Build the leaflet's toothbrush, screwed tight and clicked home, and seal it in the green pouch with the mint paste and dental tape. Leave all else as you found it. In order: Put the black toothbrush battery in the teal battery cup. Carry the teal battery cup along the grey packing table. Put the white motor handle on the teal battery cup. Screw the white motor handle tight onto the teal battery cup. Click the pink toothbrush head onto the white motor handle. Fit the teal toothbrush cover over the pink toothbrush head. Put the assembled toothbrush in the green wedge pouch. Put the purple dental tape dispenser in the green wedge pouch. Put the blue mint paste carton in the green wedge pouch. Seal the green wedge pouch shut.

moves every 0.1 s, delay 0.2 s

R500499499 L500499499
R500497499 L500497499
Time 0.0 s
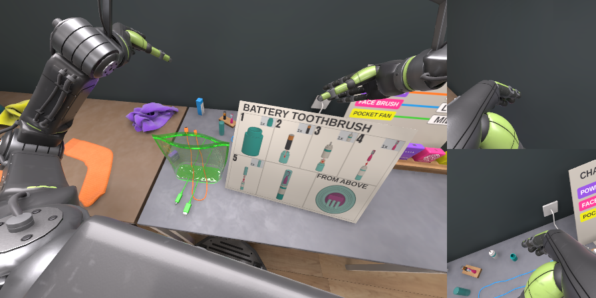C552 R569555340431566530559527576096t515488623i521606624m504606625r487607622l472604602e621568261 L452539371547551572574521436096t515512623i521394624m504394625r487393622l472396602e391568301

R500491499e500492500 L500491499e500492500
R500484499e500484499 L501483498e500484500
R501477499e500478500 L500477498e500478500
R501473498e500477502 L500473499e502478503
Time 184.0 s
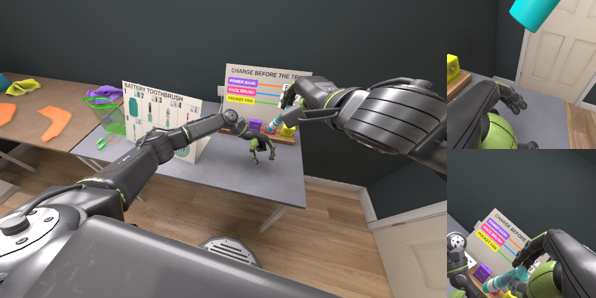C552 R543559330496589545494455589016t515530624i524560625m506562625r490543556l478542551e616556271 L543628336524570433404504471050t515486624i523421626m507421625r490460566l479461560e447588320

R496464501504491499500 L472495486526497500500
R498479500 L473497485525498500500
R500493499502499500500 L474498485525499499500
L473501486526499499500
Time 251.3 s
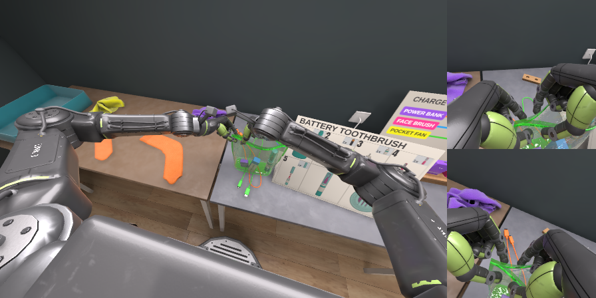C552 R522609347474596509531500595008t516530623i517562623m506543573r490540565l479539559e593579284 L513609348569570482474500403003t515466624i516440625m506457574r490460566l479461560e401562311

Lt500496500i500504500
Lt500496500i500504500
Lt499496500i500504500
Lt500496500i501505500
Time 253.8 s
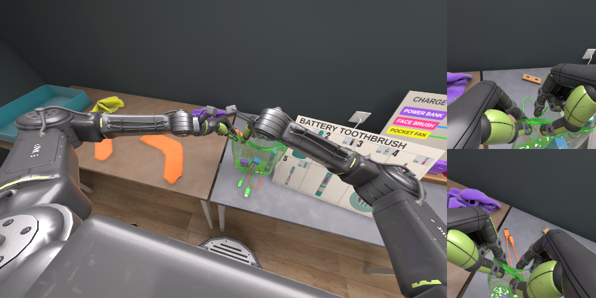C552 R522609347474596509531500595004t515533624i515560626m506543575r490540566l479539560e593579284 L513608348569570482474500403000t515459626i516446626m506455563r490458557l478459551e401562311

Rt500505500i501494500
Rt500505500i501494500
Rt500505500i501494499
Rt500506500i501493498
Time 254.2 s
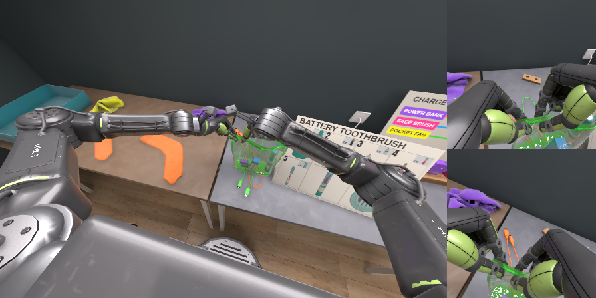C552 R522609347474596509531500595000t515537625i516555626m506543575r490540566l479539560e593579284 L513608348569570482474500403000t515459626i516446626m506455563r490457556l478458551e401562311

Rt500508499
Rt500505499i500496499
Rt501505498i501494498m500500498r500500499l500500499
Rr500501498l500500498
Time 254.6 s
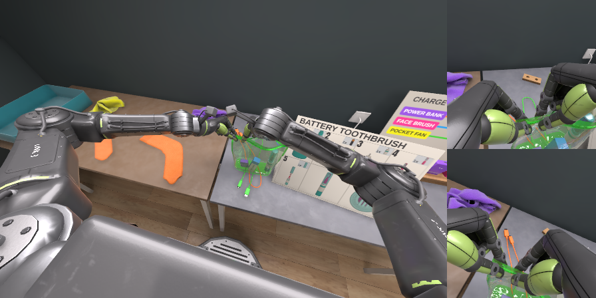C552 R522608347474596509531500595000t514540626i516554626m506543575r490540566l479539560e593579284 L513609348569571482474500403000t515459626i516446626m506455563r490457556l478458550e401562311

Rm500500497
R505499497
R513499495r500500499
R520499493
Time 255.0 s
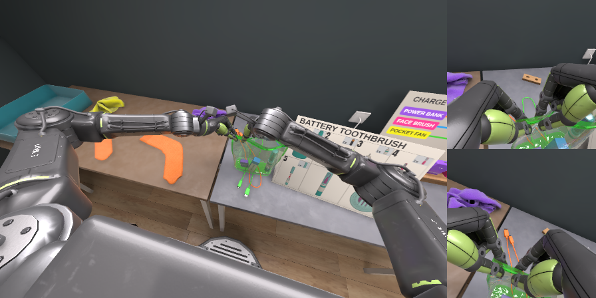C552 R522609347474596509531500595000t515539625i517554626m506543572r490541564l479539558e593579284 L513608348569570482474500403000t515459626i516446626m506455563r490457556l478458550e401562311

R524499492 L499499500500499501500
R526499492
R525499492 L497499500
R524499492
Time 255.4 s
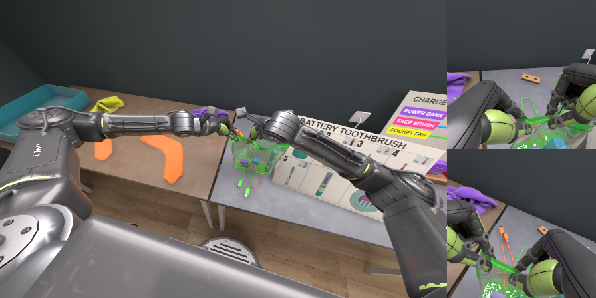C552 R529608345473596509531500595000t519539625i517553626m506543571r490541564l479539558e598580280 L514608348568571482474500403000t515459626i516446626m506455563r490457556l478458550e402562311

R525499492
R526499492
R526499492e519494484
R526499492
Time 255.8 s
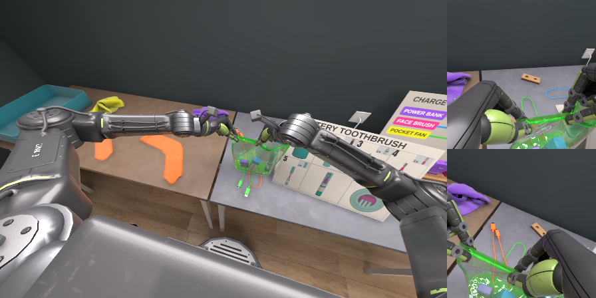C552 R537608342473596509530500595000t521539625i517553626m506543571r490541564l479539558e605580274 L514608348568571482474500403000t515459626i516446626m506455563r490457556l478458550e401562311

R526499492
R520500493
R512500496
hold
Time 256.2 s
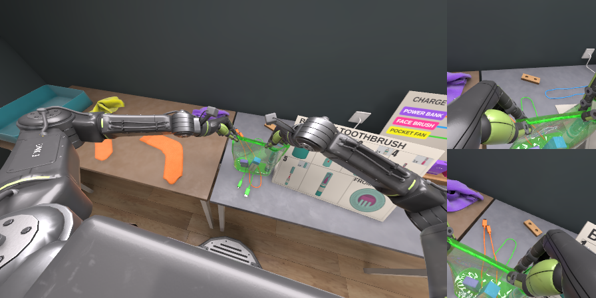C552 R546608339473596509530500595000t523539625i517553626m506543571r490541564l479539558e612579268 L514608348568571481474500403000t515459626i516446626m506455563r490457556l478458550e401562312

hold
R512499497
R519499494
R523500493
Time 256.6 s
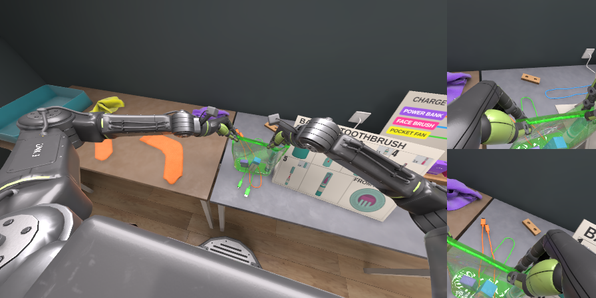C552 R547608339473596508530500595000t523539625i517553626m506543571r490541564l479539558e614578266 L514609348568570481474500403000t515459626i516446626m506455563r490457556l478458550e402562312

R521500493
R515500495
hold
L496500502
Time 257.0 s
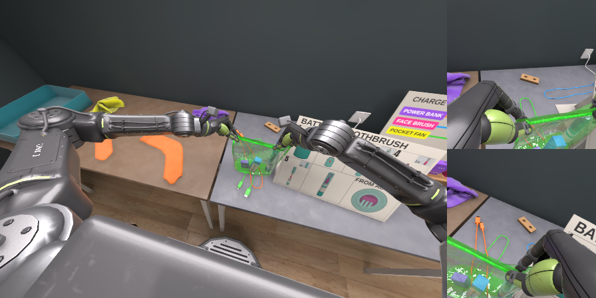C552 R553608337473596509530500595000t525539625i517552626m506543571r490541564l479539558e617578262 L514608347569570481474500404000t515459626i516446626m506455563r490457556l478458550e402562312

hold
hold
hold
hold
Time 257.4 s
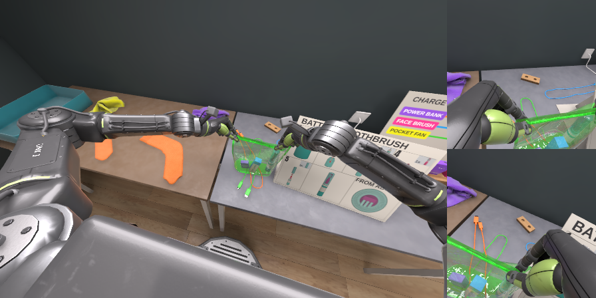C552 R554608337473596509530500595000t524539625i517552626m506543571r490541564l479539558e618578261 L514608348569570481474500403000t515459626i516446626m506455563r490457556l478458550e402562312

hold
hold
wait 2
R513500497 L495500502
R520500494 L493500502
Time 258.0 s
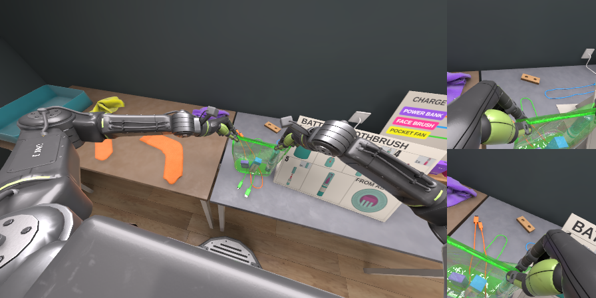C552 R554608337473596509530500595000t524539625i517552626m506543571r490541564l479539558e618578261 L514608348569570481474500403000t515459626i516446626m506455563r490457556l478458550e402562312

R524500493 L491500503
R525501493 L491500503
R525501493 L491500504
R525501492
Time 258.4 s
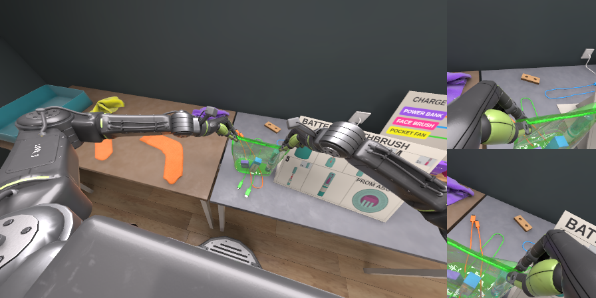C552 R558608335472596509530500595000t523538625i517552626m506543571r490541564l479539558e621577257 L513608348569570481474500404000t515459626i516446626m506455563r490457556l478458550e401562311

R528501493 L491501505
R529501493
R525502494
R521502496
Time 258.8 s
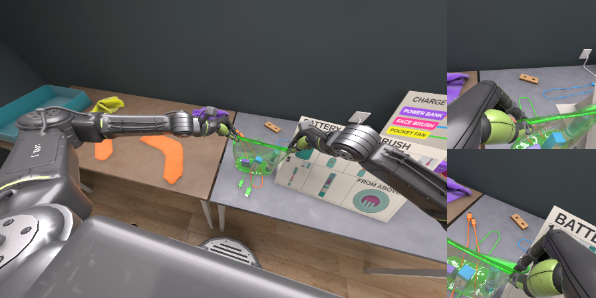C552 R564608333471595509529500596000t517539625i518552626m506543571r490541564l479539558e624575251 L514608347569569480473500404000t517459626i517447626m506455563r490457556l478458550e401562312

hold
hold
hold
hold
hold
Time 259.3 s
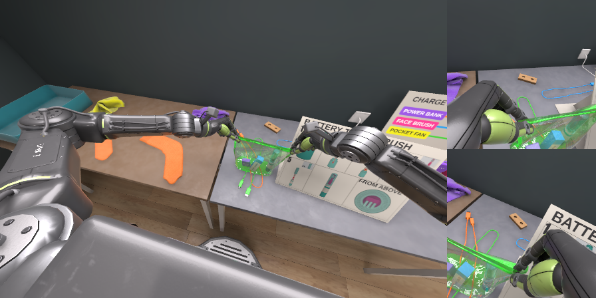C552 R566608332471595509528500596000t517539625i519553626m506543571r490541564l479539558e625575249 L515608347569569480472500404000t519460626i517447626m506455563r490457556l478458550e402563312

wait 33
R511502499 L487501508
R505502500e499496505 L489501507
R501502501e498499506 L491501506
R497502501e496501508 L493500504i507534481
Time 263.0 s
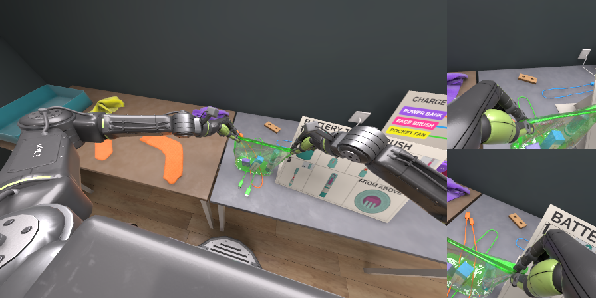C552 R565608333471595509529500596000t517539625i519554626m506543571r490541564l479539558e625575250 L515608347569570480473500404000t519460626i517448626m506455563r490457556l478458550e402563312

R494502501
R492502502
R490502502
R488502501
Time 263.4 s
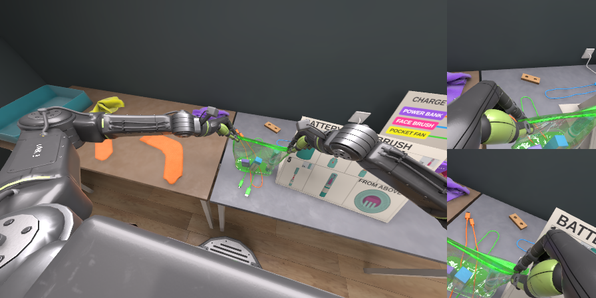C552 R562608334473596509530499595000t515539625i517554626m506543571r490541564l479539558e623575253 L514609348568571482474500403000t519460626i516448626m506455563r490457556l478458550e401563312

R491503500 L500499500
hold
hold
hold
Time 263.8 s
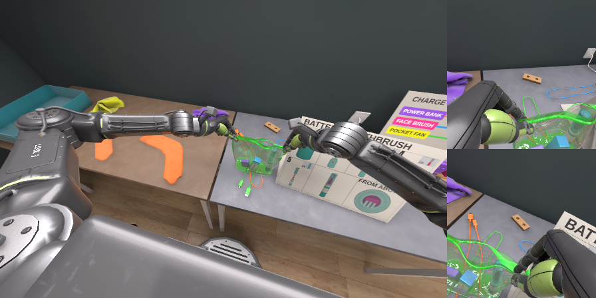C552 R559608335474596509531500595000t515539625i517553626m506543571r490541564l479539558e621576257 L513609349568571482475500403000t519460626i516448626m506455563r490457556l478458550e401562312

hold
hold
hold
L499498499
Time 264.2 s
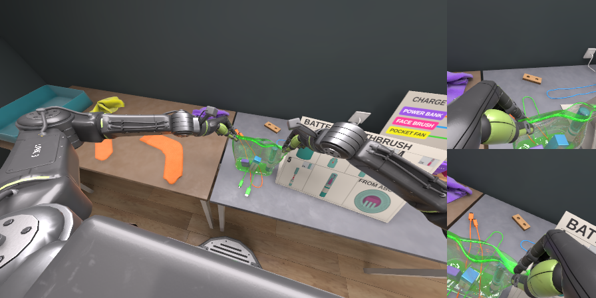C552 R558608335474596509531500595000t514539625i517553626m506543571r490541564l479539558e621576257 L513609349568571482475500403000t519460626i516448626m506455563r490457556l478458550e401562312

hold
hold
hold
hold
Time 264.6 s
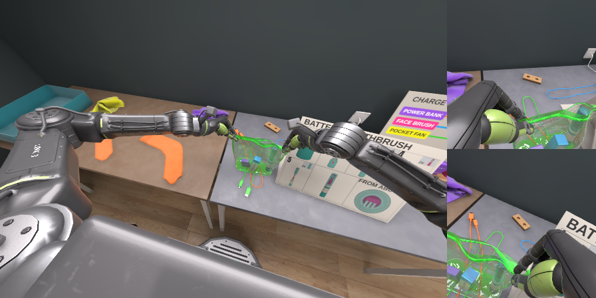C552 R558608335474596509531500595000t514539625i517553626m506543571r490541564l479539558e621576257 L513609349568571482475500403000t519460626i516448626m506455563r490457556l478458550e401562311

hold
hold
Rt501504499i500497499
Rt501499499i499503500m500500502r500500501l500500501
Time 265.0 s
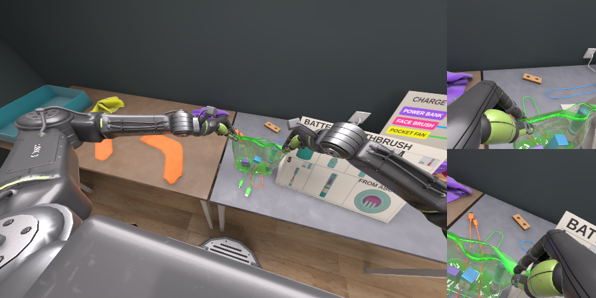C552 R558608335474596509531500595000t514539625i517553626m506543571r490541564l479539558e621576257 L513609349568571482475500403000t519460626i516448626m506455563r490457556l478458550e401562311

Rt501495499i499507499m500500503r500500502l500500502
Rt502494499i499509499
R500499499t502494500i499510500
R502494499i498509501
